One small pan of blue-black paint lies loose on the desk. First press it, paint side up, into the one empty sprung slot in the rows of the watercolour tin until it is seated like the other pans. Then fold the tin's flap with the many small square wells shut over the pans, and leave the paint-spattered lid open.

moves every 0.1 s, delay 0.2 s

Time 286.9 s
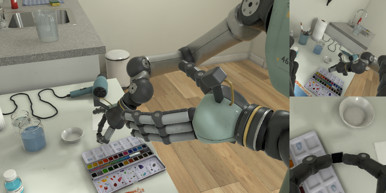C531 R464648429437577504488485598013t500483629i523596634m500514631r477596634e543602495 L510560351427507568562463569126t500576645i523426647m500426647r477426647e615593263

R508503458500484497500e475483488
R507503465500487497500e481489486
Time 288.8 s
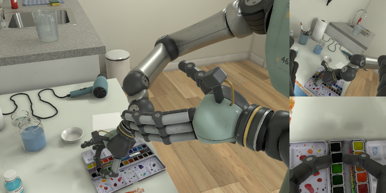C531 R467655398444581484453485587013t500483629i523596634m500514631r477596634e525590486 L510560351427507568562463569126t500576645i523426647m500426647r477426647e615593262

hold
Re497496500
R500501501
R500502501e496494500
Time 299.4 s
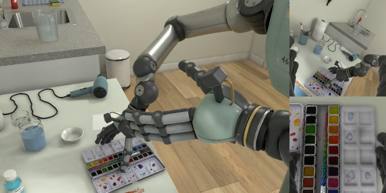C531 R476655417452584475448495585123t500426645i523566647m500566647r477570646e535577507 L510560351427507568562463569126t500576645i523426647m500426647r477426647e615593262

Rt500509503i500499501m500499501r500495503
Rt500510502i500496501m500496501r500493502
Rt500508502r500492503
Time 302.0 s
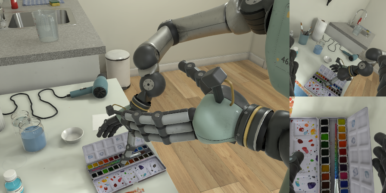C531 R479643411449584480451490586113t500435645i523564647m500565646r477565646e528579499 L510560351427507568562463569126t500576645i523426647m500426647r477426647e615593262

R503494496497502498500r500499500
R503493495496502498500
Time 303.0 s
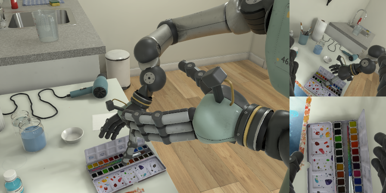C531 R481637405453584472453503588113t500434645i523564647m500565646r477564646e527578499 L510560351427507568562463569126t500576645i523426647m500426647r477426647e615593262

R504491494
R506494491e491496491
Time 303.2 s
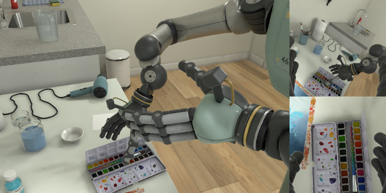C531 R482635404454584471453505588113t500434645i523564647m500565646r477564646e526578498 L510560351427507568562463569126t500576645i523426647m500426647r477426647e615593262

R505500492e493496494
R503506496e497498497
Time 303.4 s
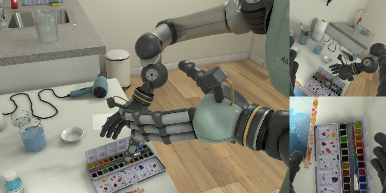C531 R483634402454584471453505588113t500434645i523564647m500565646r477564646e525577497 L510560351427507568562463569126t500576645i523426647m500426647r477426647e615593262

R504507495501500500500
R506505490501500501500
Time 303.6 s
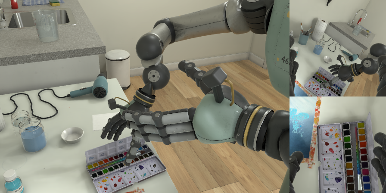C531 R484634401454584471453505588113t500434645i523564647m500565646r477564646e524576496 L510560351427507568562463569126t500576645i523426647m500426647r477426647e615593262

R508506486502500501500e489504483
R509508485502500501500e487499481
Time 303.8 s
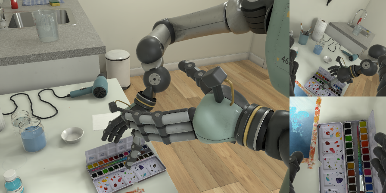C531 R484636399454584471453504588113t500434645i523564647m500565646r477564646e523577495 L510560351427507568562463569126t500576645i523426647m500426647r477426647e615593262

R509510486503500502500e486497479
R508513487504500502500e486497477
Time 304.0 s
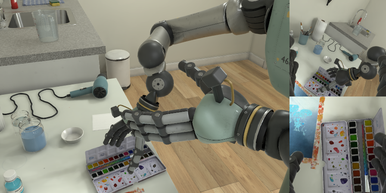C531 R486637396453584473453503588113t500434645i523564647m500565646r477564646e521578491 L510560351427507568562463569126t500576645i523426647m500426647r477426647e615593262

R507515489504500502500e488497477
R506515491504500502500e490498479
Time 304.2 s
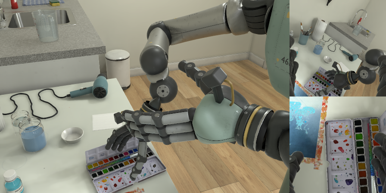C531 R488640393452584475453500588113t500434645i523564647m500565646r477564646e518577487 L510560351427507568562463569126t500576645i523426647m500426647r477426647e615593262

R505515493504500502500e493503481
R504513495503500502500e496505486
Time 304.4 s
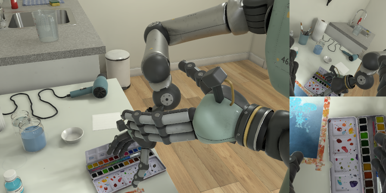C531 R489644391451584477453496588113t500434645i523564647m500565646r477564646e515576482 L510560351427507568562463569126t500576645i523426647m500426647r477426647e615593262

R503512497502500501500e499506491
R502509499
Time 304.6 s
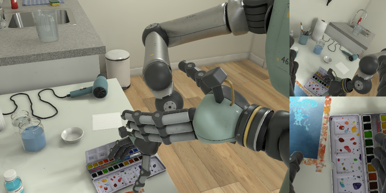C531 R490647389449584480453493588113t500434645i523564647m500565646r477564646e514577478 L510560351427507568562463569126t500576645i523426647m500426647r477426647e615593262

R502507499
R501505500
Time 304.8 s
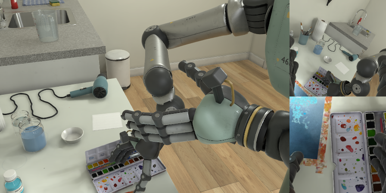C531 R490649389449584481453492588113t500434645i523564647m500565646r477564646e513578476 L510560351427506568562463569126t500576645i523426647m500426647r477426647e615593262

hold
hold
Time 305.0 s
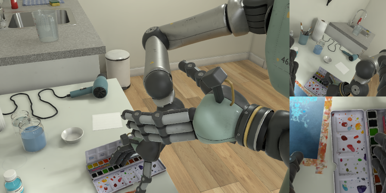C531 R490651388449584481453492588113t500434645i523564647m500565646r477564646e514579476 L510560351427507568562463569126t500576645i523426647m500426647r477426647e615593262

hold
hold
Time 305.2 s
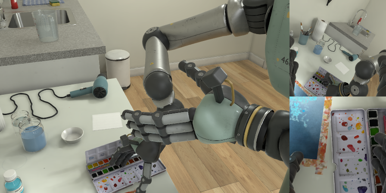C531 R490652388449584481453492588113t500434645i523564647m500565646r477564646e514579476 L510560351427507568562463569126t500576645i523426647m500426647r477426647e615593262

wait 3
R500489504499500500500
R498478507497500499500
R495469510496500498500
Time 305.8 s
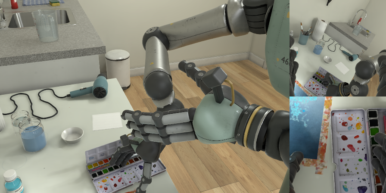C531 R490651389449584481453492588113t500434645i523564647m500565646r477564646e514579476 L510560351427507568562463569126t500576645i523426647m500426647r477426647e615593262

R494466513495500497500
R491470518495500497500
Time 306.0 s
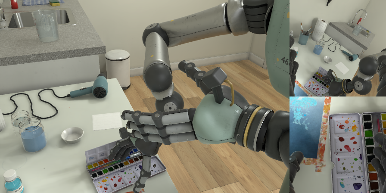C531 R489645390450584478453495588113t500434645i523564647m500565646r477564646e514577478 L510560351427506568562463569126t500576645i523426647m500426647r477426647e615593262

R490478521496500497500
R490486521496500498500
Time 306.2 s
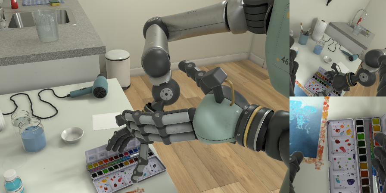C531 R488638393452584475453499588113t500434645i523564647m500565646r477564646e515572483 L510560351427506568562463569126t500576645i523426647m500426647r477426647e615593262

R491493517497500499500
R494500511
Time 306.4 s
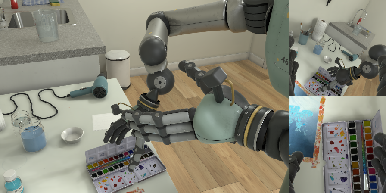C531 R485634398453584473453503588113t500434645i523564647m500565646r477564646e517569490 L510560351427506568562463569126t500576645i523426647m500426647r477426647e615593262

R498505506499500500500
R500506502
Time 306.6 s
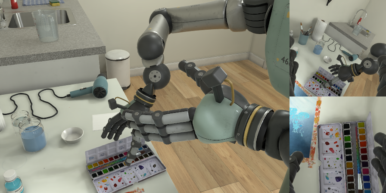C531 R483633401454584471453504588113t500434645i523564647m500565646r477564646e520567496 L510560351427507568562463569126t500576645i523426647m500426647r477426647e615593262

R501505501
hold
